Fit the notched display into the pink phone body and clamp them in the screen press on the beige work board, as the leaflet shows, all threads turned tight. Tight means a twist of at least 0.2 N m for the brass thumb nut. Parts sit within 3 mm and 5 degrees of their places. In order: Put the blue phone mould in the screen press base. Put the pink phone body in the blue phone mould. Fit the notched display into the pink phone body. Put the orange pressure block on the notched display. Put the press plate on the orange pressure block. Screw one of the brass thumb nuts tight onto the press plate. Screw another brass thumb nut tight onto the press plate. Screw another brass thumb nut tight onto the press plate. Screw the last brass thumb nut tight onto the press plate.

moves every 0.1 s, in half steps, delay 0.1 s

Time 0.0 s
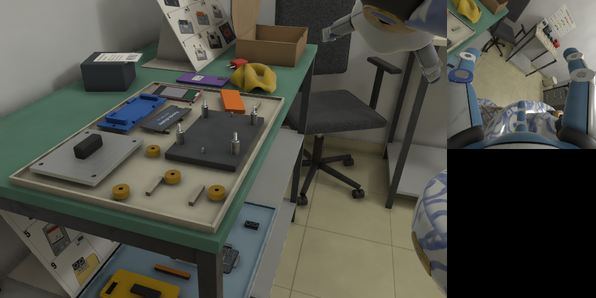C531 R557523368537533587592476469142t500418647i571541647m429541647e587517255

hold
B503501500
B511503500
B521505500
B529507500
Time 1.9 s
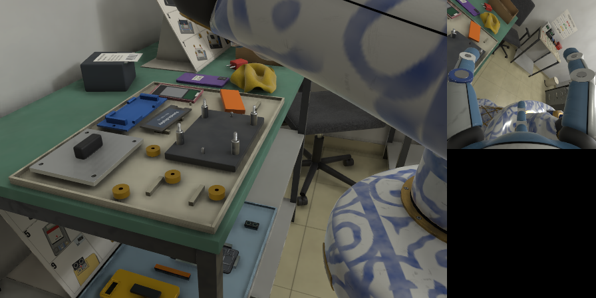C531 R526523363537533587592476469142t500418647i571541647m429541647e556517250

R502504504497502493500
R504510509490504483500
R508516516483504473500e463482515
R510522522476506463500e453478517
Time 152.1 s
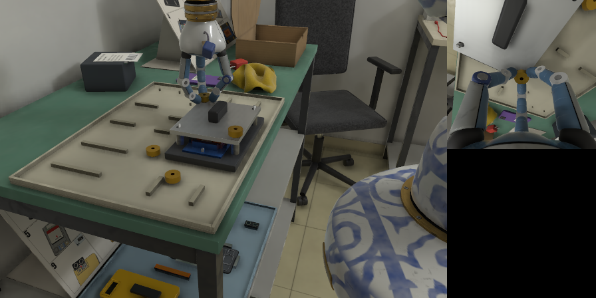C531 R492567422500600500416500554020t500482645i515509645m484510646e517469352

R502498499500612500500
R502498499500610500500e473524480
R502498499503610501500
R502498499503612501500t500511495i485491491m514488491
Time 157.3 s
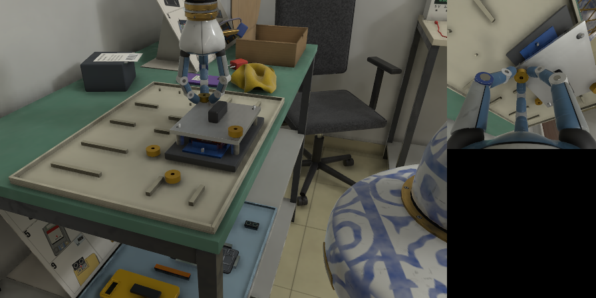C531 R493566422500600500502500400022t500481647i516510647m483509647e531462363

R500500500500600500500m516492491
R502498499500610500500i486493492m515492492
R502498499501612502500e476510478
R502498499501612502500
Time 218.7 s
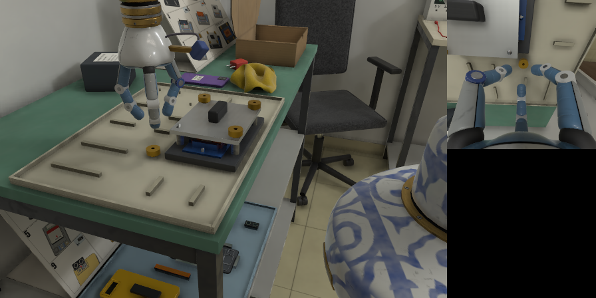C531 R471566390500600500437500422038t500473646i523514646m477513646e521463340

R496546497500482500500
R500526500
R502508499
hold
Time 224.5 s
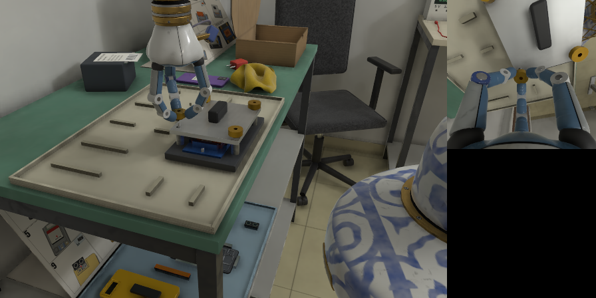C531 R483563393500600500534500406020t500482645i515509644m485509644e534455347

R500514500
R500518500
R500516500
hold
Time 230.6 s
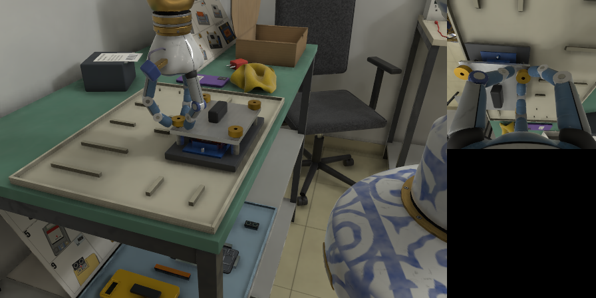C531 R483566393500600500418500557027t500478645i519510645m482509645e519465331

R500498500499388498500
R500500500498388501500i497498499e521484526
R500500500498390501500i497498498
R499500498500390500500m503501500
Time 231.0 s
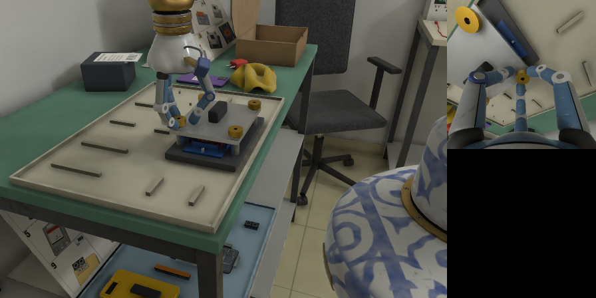C531 R483566393500600500403500477026t500478645i517509645m480509645e524461337

R499498498500390500500
R500498500499390498500i499499499
R500500500500390500500i500501500m504500499e514490520
R500500500500390500500t500500501i505504503m499501501
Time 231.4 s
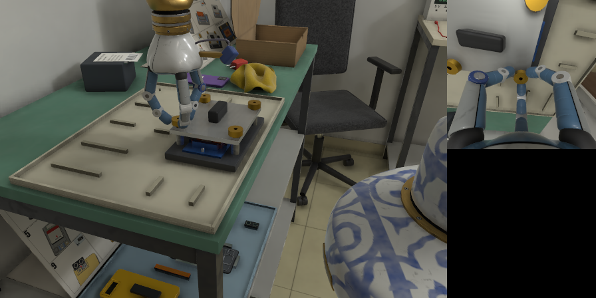C531 R482566393500600500451500413025t500478645i516508644m482511645e528458342

R502498499500390500500t500506501m498501501
R500498500500396500500t500510501
R500500500500436500500t500501499i498499499m503498499
R498502496500486500500t500505496i490494496m511494496
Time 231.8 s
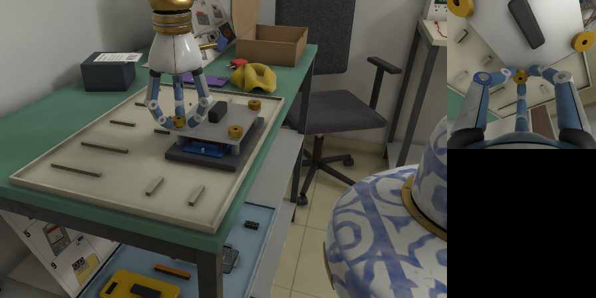C531 R483566394500600500518500402027t500481648i520511646m480511646e531456347

R498502496500544500500t500509493i483491492m517490492
R499502498500588500500t500512494i485492493m515491492e483508477
R500500500500608500500t500513494m513490493
R502500499500612500500m512489493
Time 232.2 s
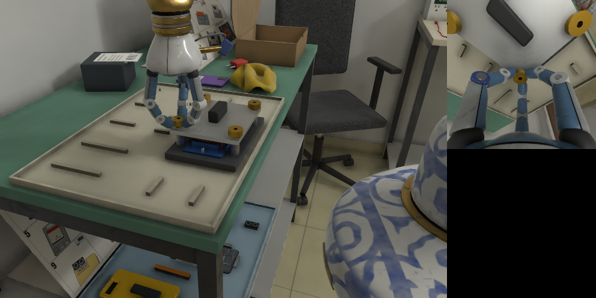C531 R482566393500600500466500406020t500481645i514508644m485511645e528458343

R503500501500612500500i489493495m512488493
R503500501500612500500t500512495i489493494e478512473
R503500501500612500500
R503502501500612500500t500511495i489492493m513486491
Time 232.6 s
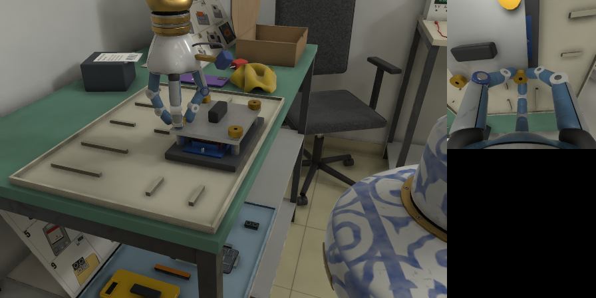C531 R482566393500600500407500463020t500482645i514508644m484511646e524460338

R504502500500612500500
R504502500502612499500e477520469
R504500500502612499500
R506500499500612500500i489490493m512485491e473524471
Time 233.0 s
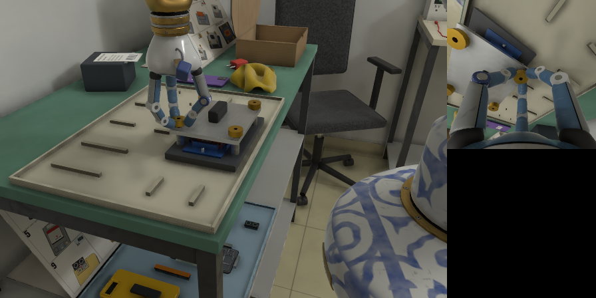C531 R482566393500600501410499545020t500482645i514509644m484511646e520464332

R507502501500612500500
R506502499500612500500
R505500497500612500500e477530473
R505502497500612500500t500509496i485492492m511487493
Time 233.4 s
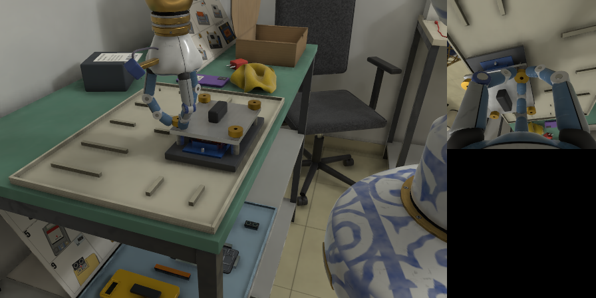C531 R482566393500600500473500596020t500482645i517507645m485509645e514469326

R505502497500612500500
R505500497500612500500e475534474
R504502498500612500500
R503502496500612500500
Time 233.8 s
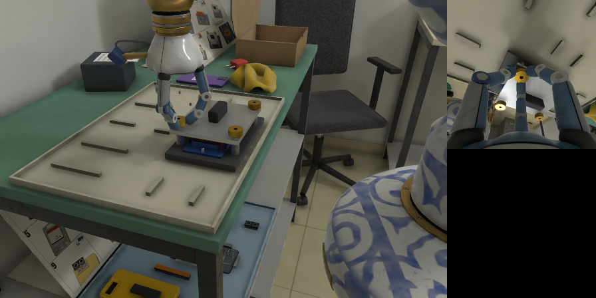C531 R482567393500600500554500584020t500481646i517507644m485507645e509476321

R503502496500612500500e477536480
R504502498500612500500t501511495i484492491m510490493
R503502496500612500500
R501502497500612500500e482538484
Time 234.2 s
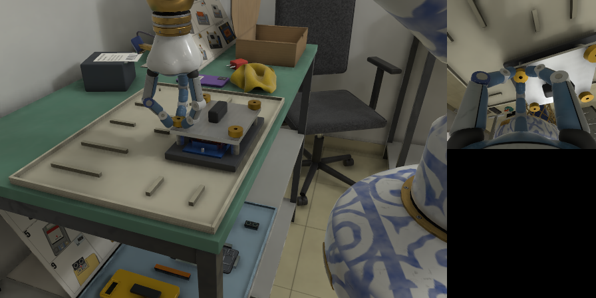C531 R482567393500600500599500516020t500480646i517506644m485507645e505483317

R502500499500612500500
R502500499500612500500t501509496i488495494m508493495
R502500499500612500500t500503499i496498499m503498499e484536490
R502500499500604500500t500499500i501500500m500501500
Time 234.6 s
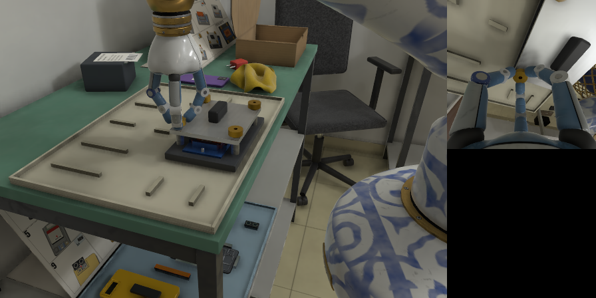C531 R482567393500600500578500437021t500480646i516506644m483507645e502491315

R500502500500564500500t500499500i502501500m500501500
R503502501500522500500t500499500i502501500m499501500
Rt500498500i502502500m499500500
R500500500i501501500m499500499
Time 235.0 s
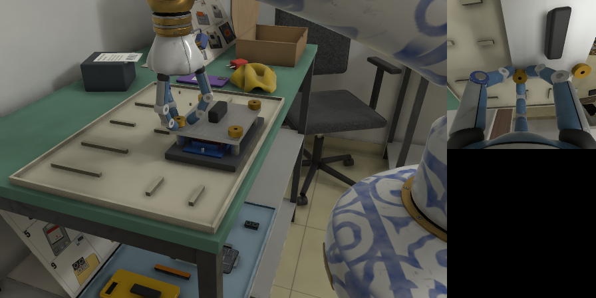C531 R482567393500600500557500418026t500477646i518507644m482509646e501493314

R500500500500492500500t500499499
R500498500499454498500e504492503
R500498500499412498500
R500498500500394500500i501501501m498501501e512470508
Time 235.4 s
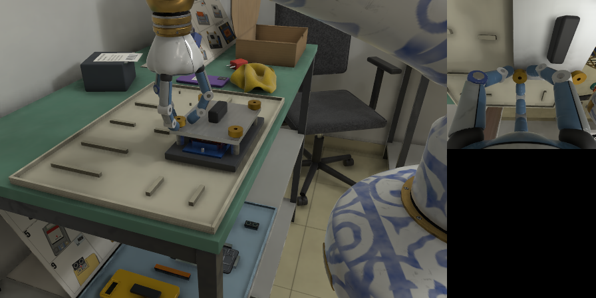C531 R482567393500600500581500441027t500476646i519507644m481508645e502491315

R500498500500390500500t500500501
R500498500500388500500t500499501i502503501m498503501e514468511
R500500500499388498500i502504501
R502500499499390498500m499503501
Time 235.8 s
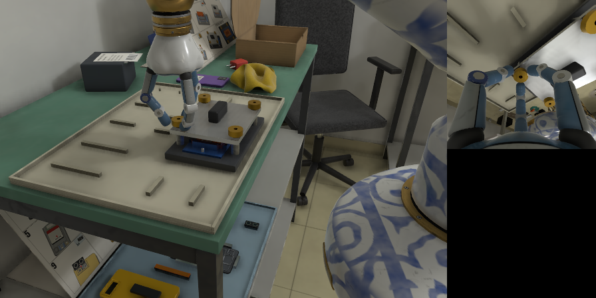C531 R482567393500600500598500520030t500476646i520510645m480511646e505484317

R500498500498390501500e519466518
R500498500498390501500i501501501m499501501
R500500500500390500500
R501500502500390500500i500501501e520468519
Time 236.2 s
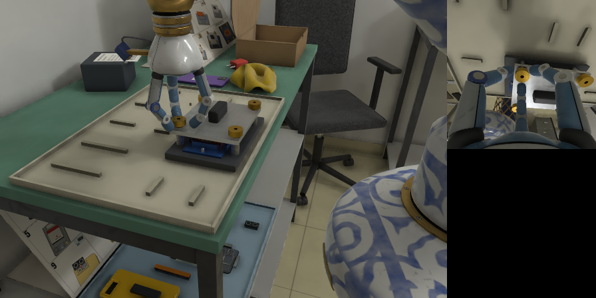C531 R482567393500600500551500586033t500476646i522512646m479512647e510476321

R500498500500388500500
R500498500499388498500
R500498500499390498500e522474523
R500500500498390501500
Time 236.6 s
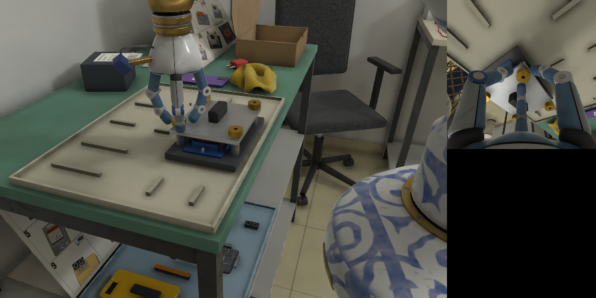C531 R483566393500600500471500596033t500476646i521513647m479512647e514469326

R500500500498390501500
R500498500500390500500e521476526
R499498498500390500500
R499500498499390498500
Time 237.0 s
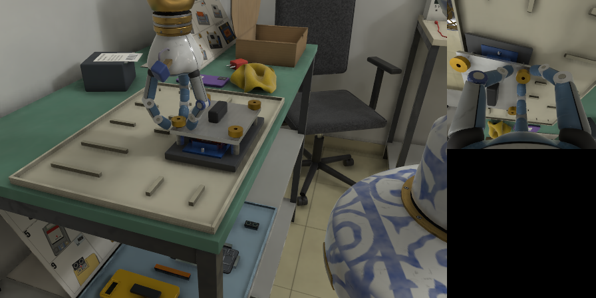C531 R482566393500600500410500543033t500476646i521513647m479512647e520464332

R501500502499390498500e521484526
R500498500500388500500
R500498500500388500500
R500500500500390500500e518488525
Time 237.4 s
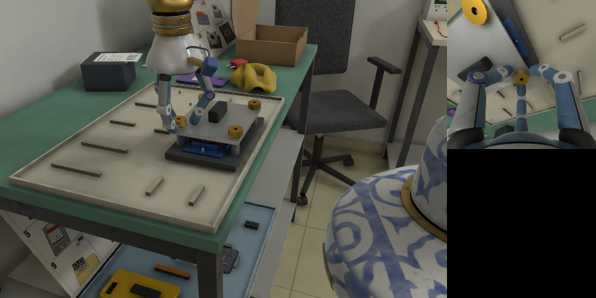C531 R483566393500600500408500461033t500476646i521513647m479512647e525460338

R498500501499390498500
R500500500499390498500
R500498500500390500500t500502500i497498500m503498500
R500498500500390500500t500508500i492495500m508496500e516492521
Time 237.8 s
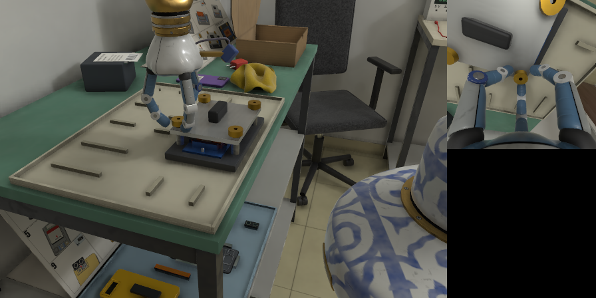C531 R483566393500600500466500406033t500476646i521512647m479512647e529458344

R500498500500398500500t500512500i489494500m511494500
R500500500500438500500t500502500i497498499m503498499
R502502499498486501500t500505496i493496495m508496494
R501502497500544500500t500510493i488492491m515492490
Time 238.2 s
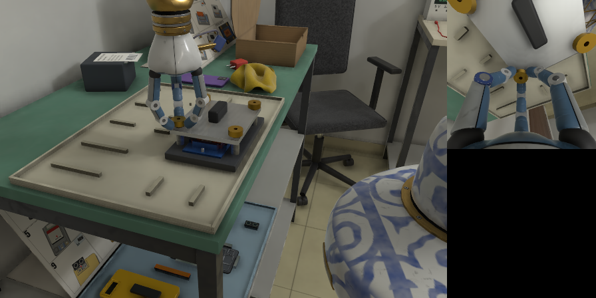C531 R483566393500600500512500401022t500480647i515509647m483509647e531457346

R502502499500588500500t500509495i491494494m512494493
R502500499500608500500t500509496i491495495m512493494e479510474
R502498499500612500500t500510495i489495494m513492493
R502498499500612500500t500511495i488493494m515491492
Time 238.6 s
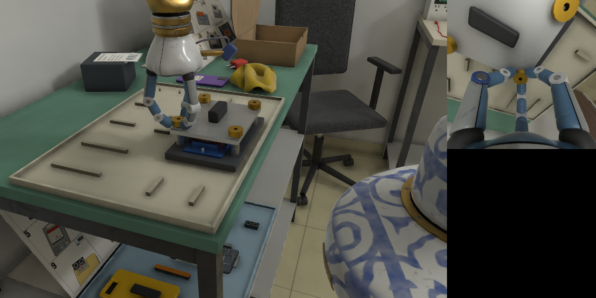C531 R482567393500600500443500418020t500481646i514508645m484510646e527458342

R503500501500612500500t500512495i487493493m516490491
R503500501500612500500e478514471
R502498499500612500500
R502498499500612500500
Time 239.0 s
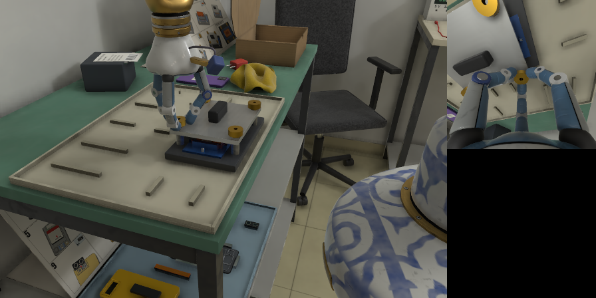C531 R482567393500600500401500488020t500482645i514509645m484510646e523461336

R504500500500612500500e477520469
R504500500502612499500
R504500498502614499500t500509495i486490491m516488490
R504500500500614500500
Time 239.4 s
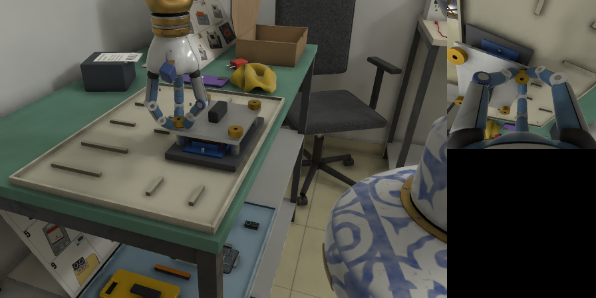C531 R482567393500600500425500566020t500483645i515509646m485511646e518466330

R504500500500612500500e474528472
R504498500500612500500t500509496i484491491m514487491
R504498498500612500500
R504498498500612500500i483493491m512487492e476532472
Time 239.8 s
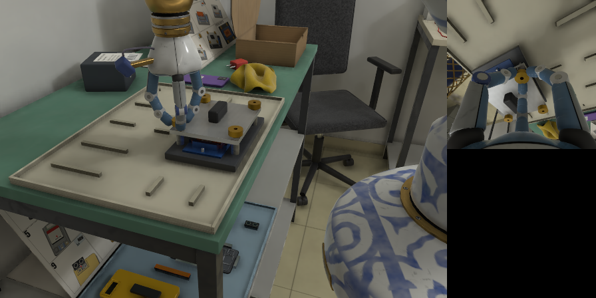C531 R482567393500600500499500600020t500482645i517508646m486511645e513472325

R504498498502612499500
R504500498502612499500
R504498498500612500500e479534479
R504498498500612500500
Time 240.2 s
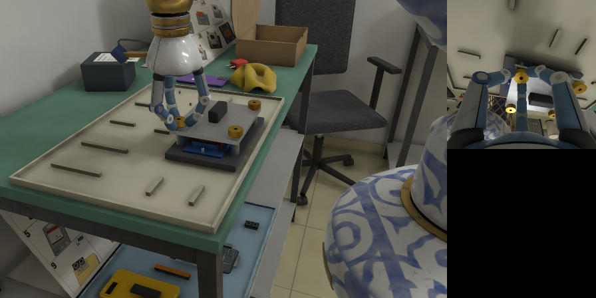C531 R482567393500600500573500568020t500481646i516508645m485509645e508479320

R504498498500612500500
R504498498500612500500e483536482
R503500496502612499500t500512494i484495492m512490492
R501498497502612499500
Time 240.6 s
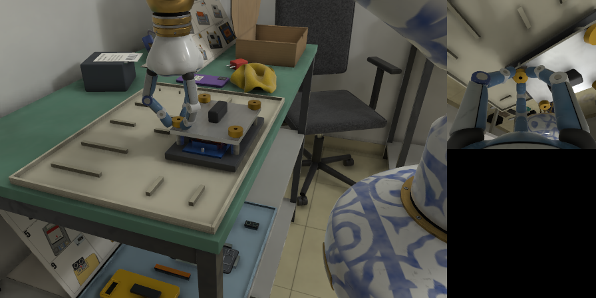C531 R482567393500600500600500491020t500480646i515508645m485508645e504487316

R502498499500614500500t500510496i488496495m510493495e484534490
R502498499500612500500t500503499i496498499m504498499
R501498497500604500500t500499500i501500500m501500500
R502498499500566500500t500499500i502500500m500500499
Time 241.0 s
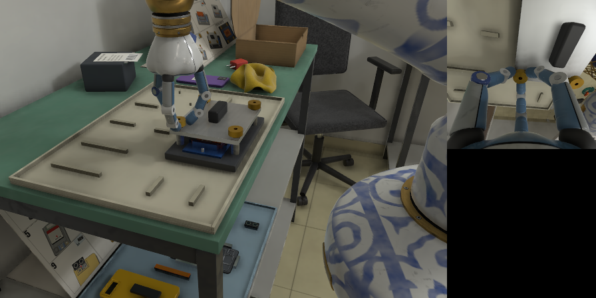C531 R482567393500600500561500421022t500479646i516508646m484509646e501493314

R502500499500524500500t500498499i502501499m499500499
R500500500t500498499i502502499m498501499e496508497
Rt500498500i502502500
Rt500499500i502501500
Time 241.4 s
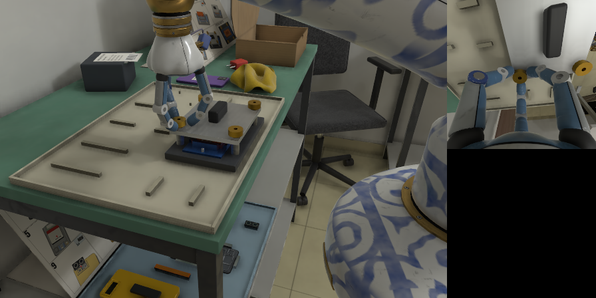C531 R482567393500600500552500415027t500476646i518509645m482510645e500494314

R500500500500492500500i502501501m498501501
R500498500500454500500i503502501m498502501
R500498500500412500500t500499501m498502501e511474506
R501498502500392500500i502502501m498502501
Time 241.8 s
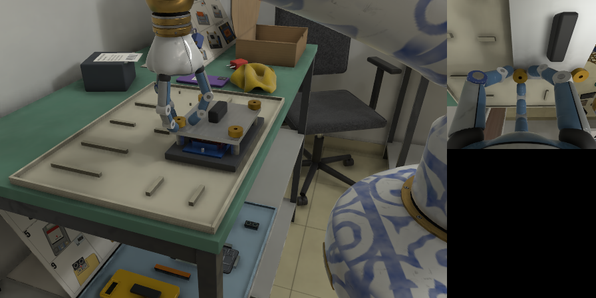C531 R482567393500600500578500437031t500476646i520511646m480511646e502491315

R500498500500390500500e513470509
R502498499499390498500
R502500499499388498500
R501500502500388500500e517468512
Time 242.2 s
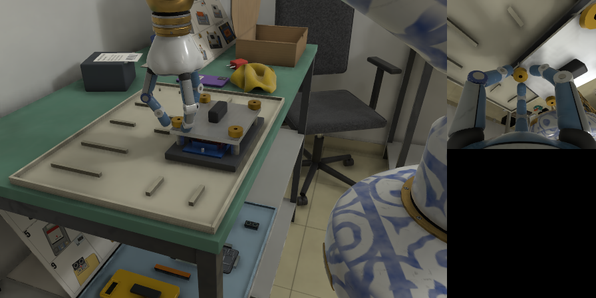C531 R482567393500600500599500515033t500475647i521512646m479512647e505484317

R500498500500390500500
R499498498500390500500
R500500500500390500500e519468518
R501500502499390498500
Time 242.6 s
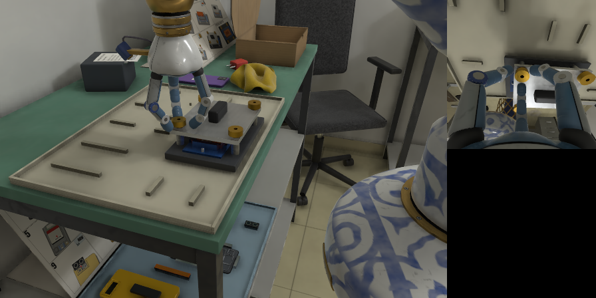C531 R482567393500600501555500583033t500475647i521512646m479512647e509477320

R500498500499388498500
R500498500498388501500e522468523
R500498500498390501500
R499500498499390498500
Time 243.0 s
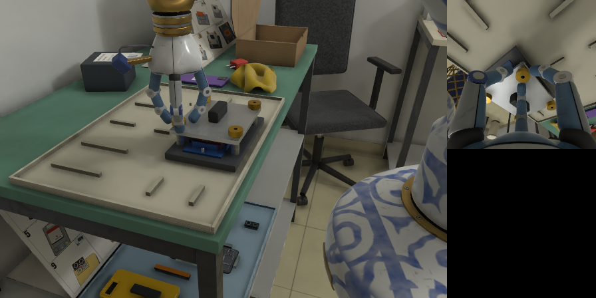C531 R482567393500600500475500597033t500475647i521512646m479512647e514470326

R500500500499390498500e523474525
R500498500500390500500
R500498500500390500500
R500498500500390500500e521480526
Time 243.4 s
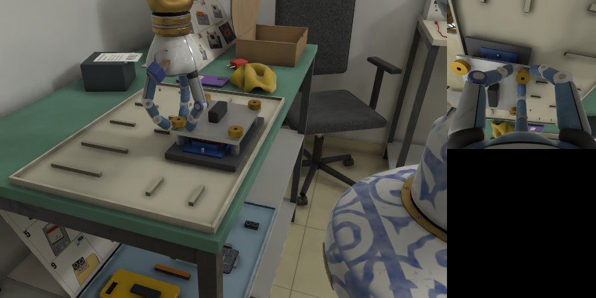C531 R482566393500600501412500547033t500475647i521512646m479512647e519464332

R500500500499390498500
R500500500499390498500
R500498500497390499500e522486527
R500498500498388501500
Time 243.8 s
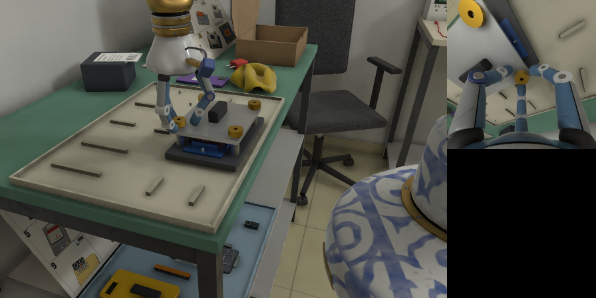C531 R483566393500600500406500467033t500475647i521512646m479512647e524461337

R499500498500388500500
R500498500500390500500
R500498500500390500500t500503500i498499500m503498500e516490519
R500500500500390500500t500509500i493496500m508495500
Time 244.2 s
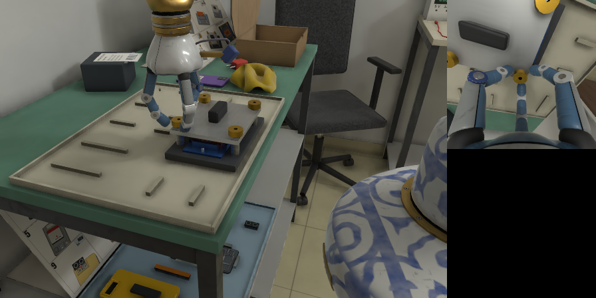C531 R483566393500600500462500408033t500476647i521512646m479512647e528458343

R500500500500398500500t500512500i490494500m511494500
R501500502500438500500t500502499i498499499m502499499
R499502498500486500500t500504496i496498496m507496495
R498502496500544500500t500509493i490494492m514491490
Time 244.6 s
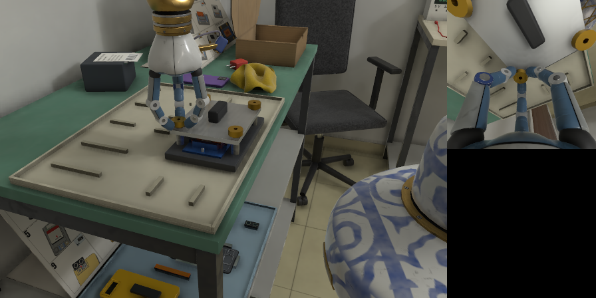C531 R483567393500600500507500400023t500480647i516509646m483510647e530457346

R499500498500588500500t500513493i486492492m516490490
R502498499500606500500i488494494m514490491e481510474
R503498501500610500500m513489492
R503498501500612500500i490495495m513488492
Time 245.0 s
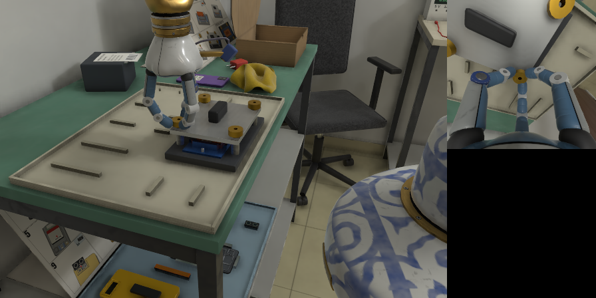C531 R482567393500600500439500421020t500480645i514508644m485511645e527459341

R503498501500614500500i490494495
R503498501500612500500m513487491e477514469
R504498500500612500500
R504498500500612500500
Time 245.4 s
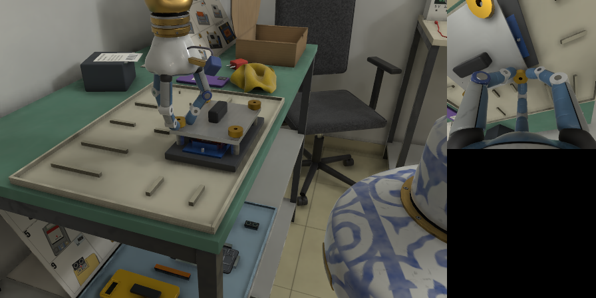C531 R482567393500600500400500493020t500481645i513509644m485511646e522462335

R504498500500612500500
R504500500502612499500e476522467
R506498499502612499500t500510495i489492493m514485490
R505498497500612500500
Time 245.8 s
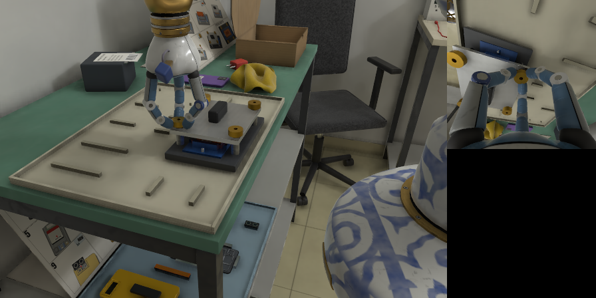C531 R482567393500600501428499569020t500482645i515510645m485511646e517466329

R505498497500612500500e475528470
R505498497500612500500
R504498498500612500500t500510496i486492493m512487491
R504498498500612500500e477534473
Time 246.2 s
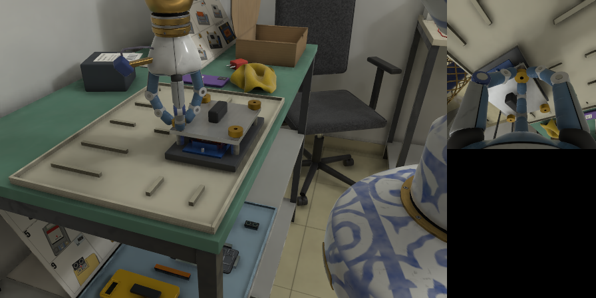C531 R482567393500600500504500600020t500482645i516509645m485509645e512472324

R503498496500612500500
R503498496500612500500
R503500496500612500500e479536479
R501498497500612500500i484494492m512490493
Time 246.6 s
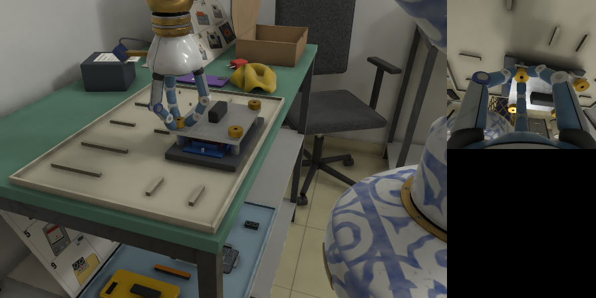C531 R482567393500600500577500564020t500481646i517508645m485508645e507480319

R501498497500612500500
R502498499500612500500e481536482
R502498499500612500500
R502498499500612500500
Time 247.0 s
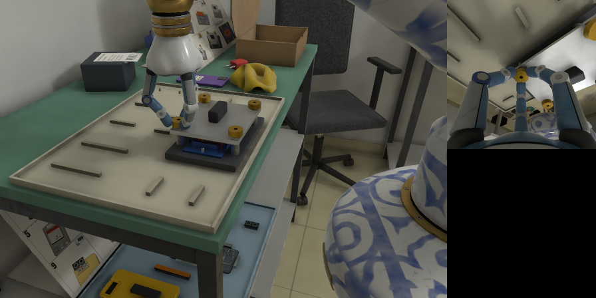C531 R482567393500600500599500485020t500481646i516508645m485508645e503487316

R502498499500612500500t500509496i489496495m509493495e486534489
R501498497500612500500t500503499i496499499m503498499
R502498499500604500500t500499500i501500500m500501500
R502498499500564500500i501501500m499501500
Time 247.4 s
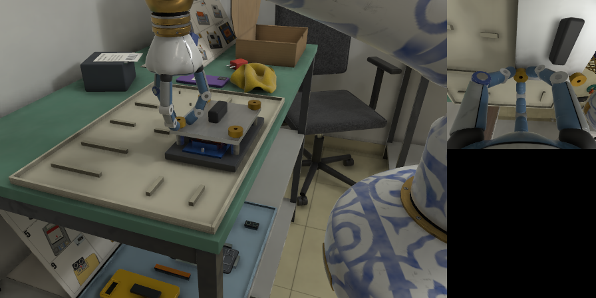C531 R482567393500600500557500418022t500479647i517508645m484508646e501493314

R500500500500522500500t500499499i502502499m499501499
R500500500500504500500t500499499i503502500m498501499
Rt500498499
Ri501501500
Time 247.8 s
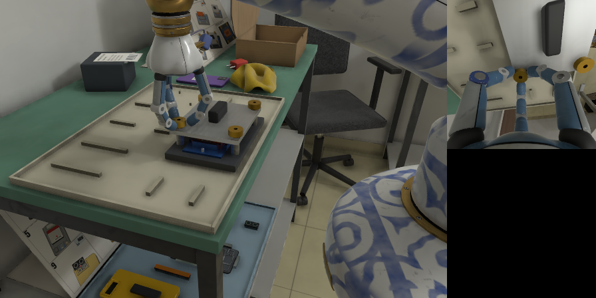C531 R482567393500600500548500412027t500477646i519510645m482510645e501494314

R500500500500492500500t500499500m498501500e498506496
R500498500500456500500t500499501i501501501m498502501e503494501
R500498500500418500500t500499501i502502501m498502501
R503498501500400500500m498502501e511470506
